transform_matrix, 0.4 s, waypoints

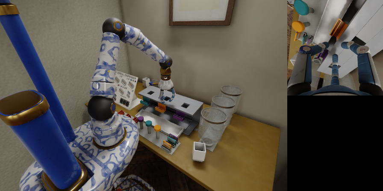R 479 -63 201, -1 0 -100, 100 -6 -1, 38, tips 0 -27 147, 23 14 147, -23 14 147. Base. Camera -202 -452 716, 65 55 -52, 60 -79 -8
matrix: 0.057 0.998 -0.009 0.479 0.998 -0.057 0.000 -0.063 -0.001 -0.009 -1.000 0.201; gripper: 0.038; thumb: 0.000 -0.027 0.147; index: 0.023 0.014 0.147; middle: -0.023 0.014 0.147
base: 0.000 0.000 0.000

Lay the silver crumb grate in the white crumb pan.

matrix: 0.040 0.999 -0.001 0.516 0.999 -0.040 -0.002 -0.084 -0.002 -0.001 -1.000 0.204; index: 0.023 0.014 0.146
